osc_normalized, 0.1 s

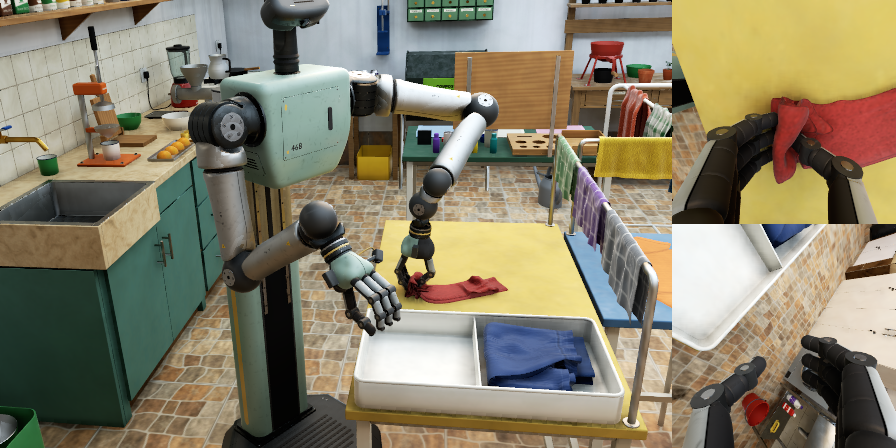R 579 -263 222, 66 0 -75, 75 0 66, 40, tips 0 -30 145, 23 28 147, 0 28 147, -23 28 147. L 296 211 29, -9 -5 -99, 89 43 -10, 13, tips 0 15 144, 23 -14 146, 0 -16 146, -23 -14 146. Base. Camera 1299 -1078 869, -66 65 -37, 71 70 -4

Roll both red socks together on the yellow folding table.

[0.000, 0.000, 0.000, 0.000, 0.000, 0.000, 0.37, 0.000, 0.000, 0.000, 0.000, 0.000, 0.000, 0.000, 0.000, 0.000, 0.000, 0.000, 0.000, -0.003, -0.003, 0.007, 0.000, 0.000, 0.000, 0.38, 0.000, 0.015, 0.001, 0.000, 0.000, 0.000, 0.000, -0.008, -0.002, 0.000, 0.000, 0.000, 0.000, 0.000, 0.000]
